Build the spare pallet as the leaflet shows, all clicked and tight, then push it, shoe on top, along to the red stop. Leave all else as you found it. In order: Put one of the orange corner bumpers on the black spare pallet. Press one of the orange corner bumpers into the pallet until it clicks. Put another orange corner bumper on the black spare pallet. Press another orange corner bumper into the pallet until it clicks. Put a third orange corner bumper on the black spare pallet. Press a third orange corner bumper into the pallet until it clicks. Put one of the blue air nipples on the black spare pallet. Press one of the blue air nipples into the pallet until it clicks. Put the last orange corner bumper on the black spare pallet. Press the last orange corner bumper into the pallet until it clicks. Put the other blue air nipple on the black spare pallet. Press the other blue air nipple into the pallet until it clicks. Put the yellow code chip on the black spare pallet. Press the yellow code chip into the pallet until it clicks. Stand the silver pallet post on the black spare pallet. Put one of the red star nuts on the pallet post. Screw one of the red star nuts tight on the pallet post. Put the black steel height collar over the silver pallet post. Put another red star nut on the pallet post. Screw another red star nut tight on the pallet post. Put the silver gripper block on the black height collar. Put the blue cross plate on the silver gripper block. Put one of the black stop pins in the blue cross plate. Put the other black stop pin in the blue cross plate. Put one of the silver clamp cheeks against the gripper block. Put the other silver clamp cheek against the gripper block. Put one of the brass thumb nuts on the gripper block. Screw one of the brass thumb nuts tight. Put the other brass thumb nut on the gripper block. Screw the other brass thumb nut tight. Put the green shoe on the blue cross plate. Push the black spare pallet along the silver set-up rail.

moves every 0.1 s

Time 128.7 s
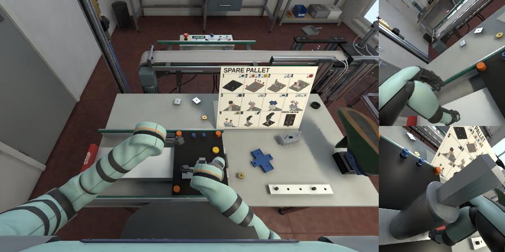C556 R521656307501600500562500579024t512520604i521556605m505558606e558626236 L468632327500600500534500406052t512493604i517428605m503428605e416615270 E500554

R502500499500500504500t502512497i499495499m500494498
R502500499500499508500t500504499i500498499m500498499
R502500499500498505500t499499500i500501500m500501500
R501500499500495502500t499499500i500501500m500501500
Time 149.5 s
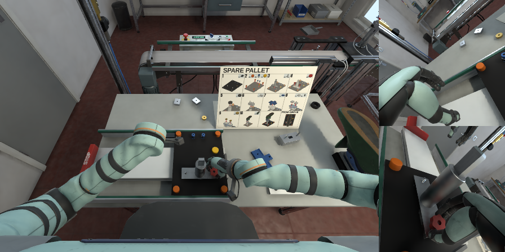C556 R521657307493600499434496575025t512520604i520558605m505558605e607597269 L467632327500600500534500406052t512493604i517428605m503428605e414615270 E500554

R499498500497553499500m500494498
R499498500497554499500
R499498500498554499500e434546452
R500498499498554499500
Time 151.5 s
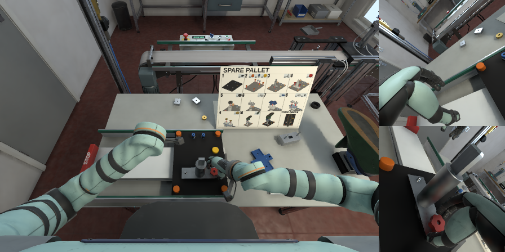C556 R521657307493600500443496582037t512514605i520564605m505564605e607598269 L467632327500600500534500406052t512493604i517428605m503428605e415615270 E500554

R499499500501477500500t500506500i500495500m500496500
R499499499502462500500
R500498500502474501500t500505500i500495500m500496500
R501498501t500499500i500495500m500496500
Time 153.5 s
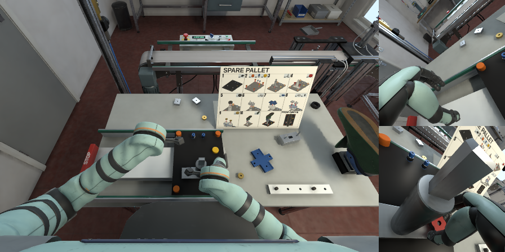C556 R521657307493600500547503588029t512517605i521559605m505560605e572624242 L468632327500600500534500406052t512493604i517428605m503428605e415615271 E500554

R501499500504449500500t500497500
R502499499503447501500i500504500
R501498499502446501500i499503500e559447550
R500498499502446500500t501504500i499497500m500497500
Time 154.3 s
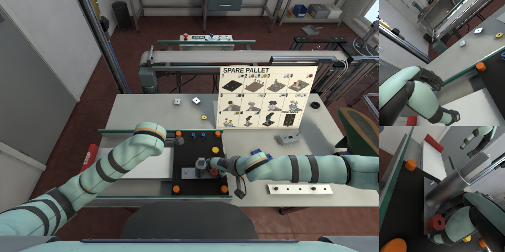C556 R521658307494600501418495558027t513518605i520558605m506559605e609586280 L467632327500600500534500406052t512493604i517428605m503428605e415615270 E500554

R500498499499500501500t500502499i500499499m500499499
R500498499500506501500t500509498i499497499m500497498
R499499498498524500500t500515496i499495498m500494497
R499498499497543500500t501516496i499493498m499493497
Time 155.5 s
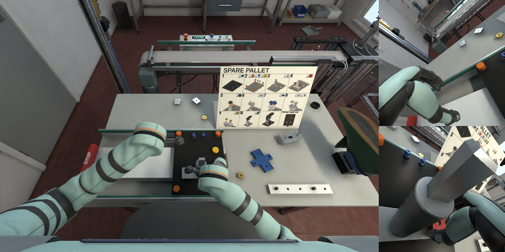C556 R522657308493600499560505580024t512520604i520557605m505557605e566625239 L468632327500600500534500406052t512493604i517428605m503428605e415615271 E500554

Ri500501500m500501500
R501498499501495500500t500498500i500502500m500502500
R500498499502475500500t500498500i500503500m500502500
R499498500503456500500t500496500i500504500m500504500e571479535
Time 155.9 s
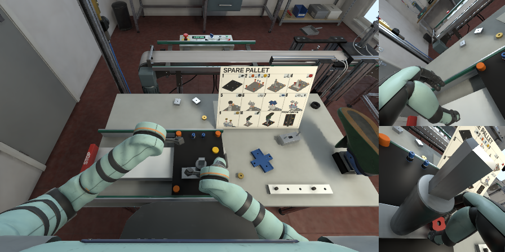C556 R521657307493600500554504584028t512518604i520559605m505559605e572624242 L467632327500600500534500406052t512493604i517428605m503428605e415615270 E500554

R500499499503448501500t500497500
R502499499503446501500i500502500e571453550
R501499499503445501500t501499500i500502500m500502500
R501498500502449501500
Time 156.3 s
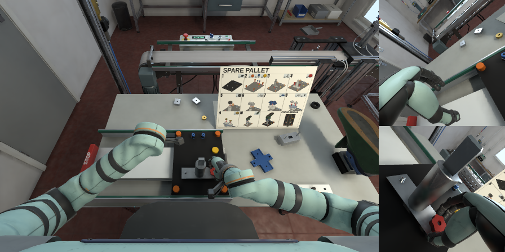C556 R520658307494600501468498595035t512515604i520562605m505563605e601606263 L467632327500600500534500406052t512493604i517428605m503428605e414615270 E500554

R501497500501469501500t501500500m501501501
R501497499500490501500
hold
hold
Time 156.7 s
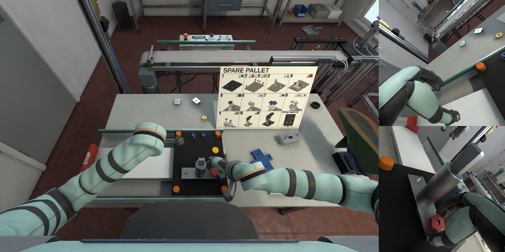C556 R521657307494600500443496582036t513515604i521563605m506564605e607597269 L467632327500600500534500406052t512493604i517428605m503428605e415615270 E500554

hold
hold
R498499499501477500500t500505500i499495500m500494500e506475525
R498499499503459500500
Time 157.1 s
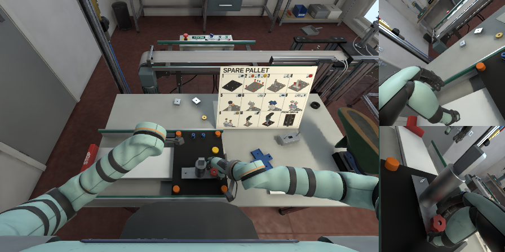C556 R521657307494600500432496573034t513515604i520563605m506563606e608593274 L467632327500600500534500406052t512493604i517428605m503428605e415615271 E500554

R501498501502473500500t500505500m500494500
Rt500504500i500496500m500494500
R500498499499501500500t500499500i500496500m500494500
R499499498499506500500t500503500i500499500m500498499
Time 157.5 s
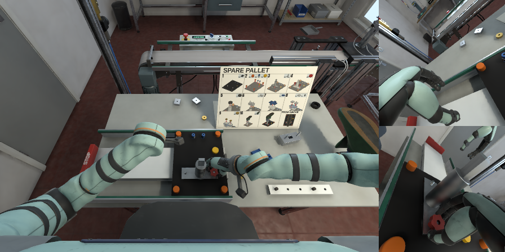C556 R521657307494600500417495556026t513519605i520558605m506557606e609586280 L467632327500600500534500406052t512493604i517428605m503428605e415615270 E500554

R499499498498524500500t500509498i500497499m499496497
R500499499497543500500t501515496i499495498m499494496e489545459
R500499499498552500500t503516496m499493497
R500498499498554500500t503515496i499494499m500492498
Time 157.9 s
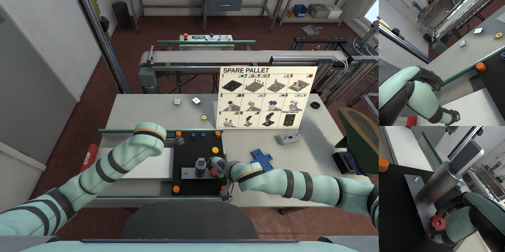C556 R521658307493600499459498591024t512520604i520557605m505557605e604602265 L467632327500600500534500406052t512493604i517428605m503428605e414615270 E500554

R500498500497554499500e449552453
R499498500497554499500i499493499
R499498500498554499500
R500499499497550499500t501512497i499496499m500495498e421525461
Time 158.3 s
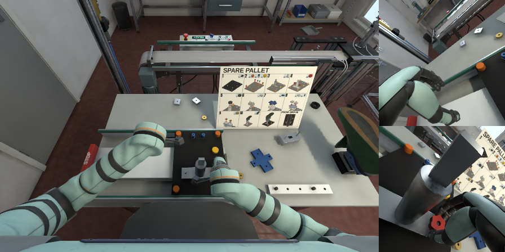C556 R521658308492600499538504592024t512519604i520556605m505556605e577622245 L467632327500600500534500406052t512493604i517428605m503428605e415615271 E500554

R500498498498530498500t501504500i500499500m500498500
Rt501500500i500501500m500501500
Rt501498500i500501500m500501500
R500499499501495500500t501498500i500502500m500501500
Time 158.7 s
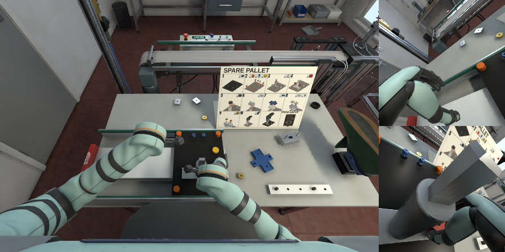C556 R521657307494600500561504579027t512518605i520558605m505558605e565625239 L468632327500600500534500406052t512493604i517428605m503428605e415615270 E500554

R500499499502476500500t500498500i500503500m500502500
R500498500503457500500t500496500i500505500m500506500e571480536
R500499499503448501500t500497500m500506499
R501499499503446501500
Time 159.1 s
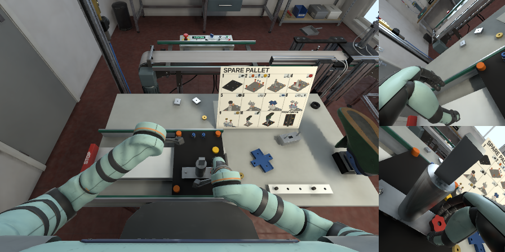C556 R521657308494600500509500600035t513515605i520563605m505563605e590617253 L467632327500600500534500406052t512493604i517428605m503428605e415615271 E500554

R501498500503447501500m500501500e556446550
R501498499502447501500t500504500i500497500m500497500
R500498499502446500500t500506500i500495500m500496500
R500498499502450501500i500495500m500495500
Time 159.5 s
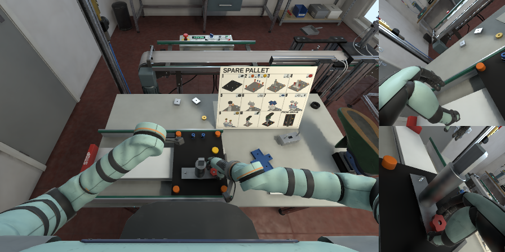C556 R521658307495600500433496574033t513516605i520561605m505562605e608594273 L467632327500600500534500406052t512493604i517428605m503428605e414615270 E500554

R501497500501471502500t500500499i500495500m500496500
Rt499498500i500495500m500496500
R500498500499500500500i500499500m500495500
R500499499499506500500
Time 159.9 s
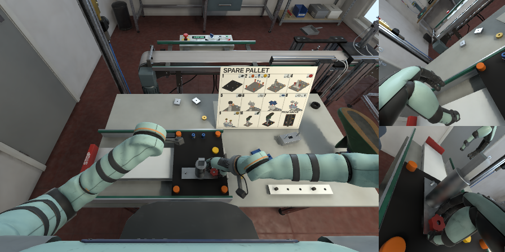C556 R521657307493600500417495556028t513517604i520558606m505558605e610586280 L467632327500600500534500406052t512493604i517428605m503428605e415615270 E500554

R499499498498524500500t500503500i499497500m500499500e497525478
R499499499497543500500t501509499i499494499m500497499
R501499499497552500500t501515497i499491498m500495498
R501498499498554499500t501515496m500493497e464554453
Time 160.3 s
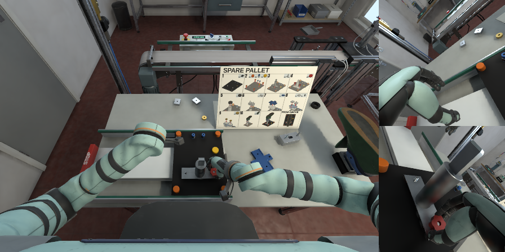C556 R521657307493600498459498591025t512519604i520556606m505558605e604602266 L467632327500600500534500406052t512493604i517428605m503428605e415615270 E500554

R500498500498554499500t501515496i499490497m500491496
R500498500498554499500m499491497
R501498499497554499500e424539453
R501498498497550499500t502512498i499494499m500494499
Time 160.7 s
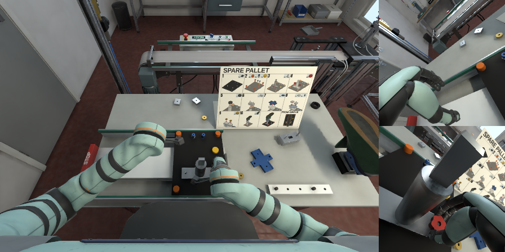C556 R521658308492600499538504592024t512519604i521555605m505557605e578622246 L467632327500600500534500406052t512493604i517428605m503428605e415615271 E500554

R500498498498530498500t501504499i499498499m500498499
R500498498t500499500i500501500m501501500
R501498498501500499500i500501500m500501500
R501499498501495500500t500498500i500501500m500501500
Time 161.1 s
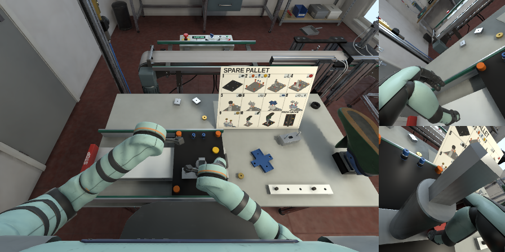C556 R521657307493600500560504580027t512518604i521557606m506559605e566625240 L468632327500600500534500406052t512493604i517428605m503428605e415615270 E500554

R500499499502476500500t500497500i500502500m500502500e541491519
R500498499503456500500t500495500i500506500m500505500
R501498499503448500500t500497500i499508500e577464548
R501499500503446501500i499505500
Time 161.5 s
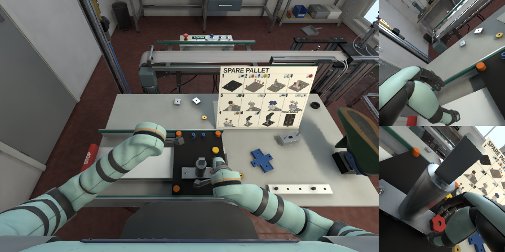C556 R521657308494600500509500600036t512514604i521562606m506563605e590616254 L467632327500600500534500406052t512493604i517428605m503428605e415615271 E500554

R501499500503445501500t501500500
R501497499502449501500e541446545
R501497499501469501500
hold
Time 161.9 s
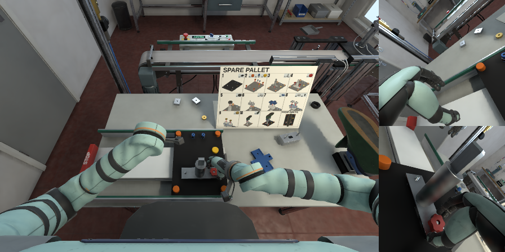C556 R521657307494600500444496583037t513514604i520564606m506564605e607597270 L467632327500600500534500406052t512493604i517428605m503428605e415615270 E500554

hold
hold
R499499499501477500500t500503500i500497500m500497500
R499499499502459500500t500505500i500494500m500494500e507455541
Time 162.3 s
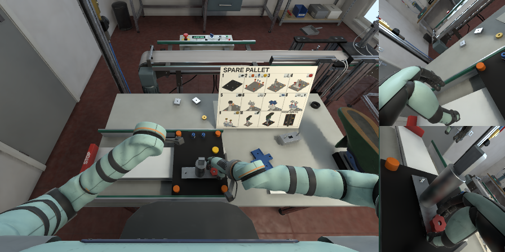C556 R521657307494600500432496573036t513514604i520564606m506563605e609592275 L467632327500600500534500406052t512493604i517428605m503428605e415615271 E500554

R501499501502473501500t500505500
Rt500505500i500494500m500494500
R499498499499501500500t500504500i500494500m500494500
R499498498499506500500t500499500i500496500m500499500
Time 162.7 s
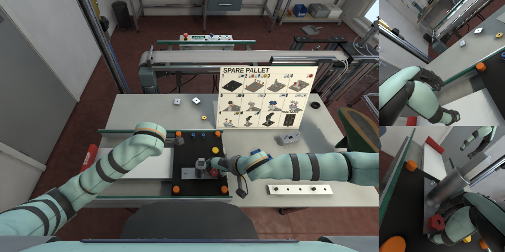C556 R521658307493600500417495556027t513518605i520558606m506558606e609585281 L467632326500600500534500406052t512493604i517428605m503428605e415615270 E500554

R499499498498524500500t500505499i500497499m499497498
R499499499497543500500t501511497i499495498m499494497e490545460
R501498499497551499500t502516496i499494498m499492497
R500498499498554499500
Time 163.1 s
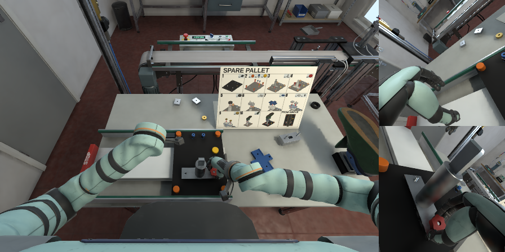C556 R521658307493600498459499591024t512520604i520557605m505557605e604601267 L467632327500600500534500406052t512493604i517428605m503428605e414615270 E500554

R500498500498554499500i499492498m500492497e450554452
R500498500497554499500
R500498499497554499500t501515496
R500498498498550499500t501512498i499495499m500495499e423526460
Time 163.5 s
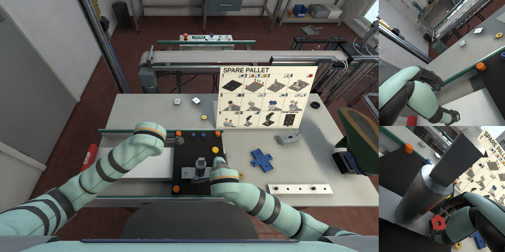C556 R521658308492600499538504592024t512519604i521555605m505556605e578622246 L467632327500600500534500406052t512493604i517428605m503428605e415615271 E500554

R500498498499530498500t501504500i499499500m500498500
Rt501499500i500501500m500501500
R500498499500501500500t501498500i500501500
R501499499500495500500t501498500i500502500m500501500
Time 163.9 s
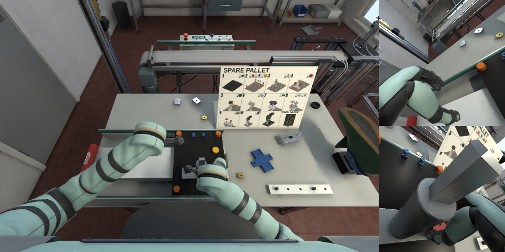C556 R521657307493600500561504579026t512518605i521557606m505558605e566625240 L468632327500600500534500406052t512493604i517428605m503428605e415615270 E500554

R500499499502476500500t500498500i500502500m500502500
R499498499504457500500t500495500i500506500m500506500e570478536
R500498499504448500500t500497500m500506500
R502499500502447500500m500504500
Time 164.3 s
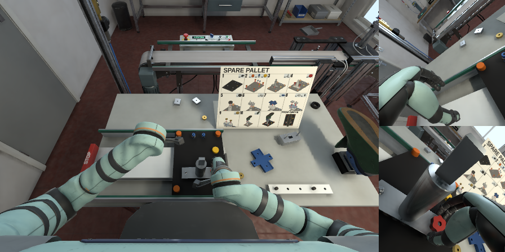C556 R521657308494600501509499600035t513514605i521562606m505563605e590616254 L467632327500600500534500406052t512493604i517428605m503428605e415615271 E500554

R502499500502447501500i499502500m500501500e556445550
R500498499502446501500t500505500i499496500m500497500
R500498499502446501500t500506500i500494500m500495500
R500498499502450501500t500501500i500494500m500495500e514444548
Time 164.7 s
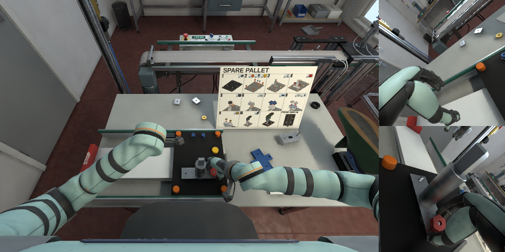C556 R520658307494600500433496575033t513516605i520561606m505562605e608593274 L467632327500600500534500406052t512493604i517428605m503428605e414615270 E500554

R501497500501470501500i500494500m500495500
R501497501500492501500i500494500m500495500
R500498500499501501500i500499500m500495500
R500498499499506501500m500494500
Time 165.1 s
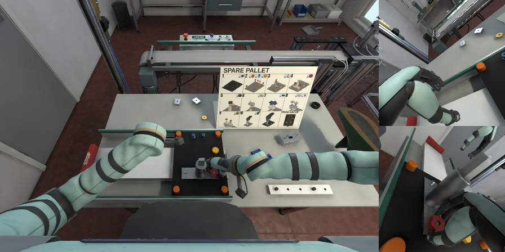C556 R521658307493600500417495556028t513516605i521557606m505557606e609585281 L467632327500600500534500406052t512493604i517428605m503428605e415615270 E500554

R500499498498524500500t500504499i499496499m500499499
R500499498497543500500t500509498i499493498m500497498
R501499499497552500500t501514497i499490498m500494497e479553455
R501499499498554499500t502515497i499490497m500492497
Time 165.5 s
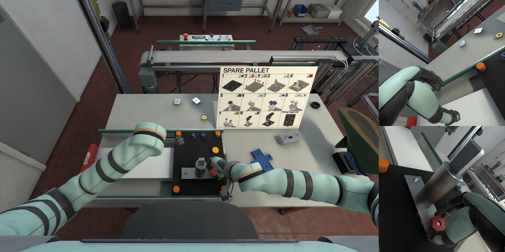C556 R521658307492600498459498591025t512519604i521556606m505557605e605601267 L467632327500600500534500406052t512493604i517428605m503428605e415615270 E500554

R500498499498553499500t502513497
R501498499497554499500e438548452
R501498499497554499500t502513497
R501499498497550498500t501510498i498494498m499494498
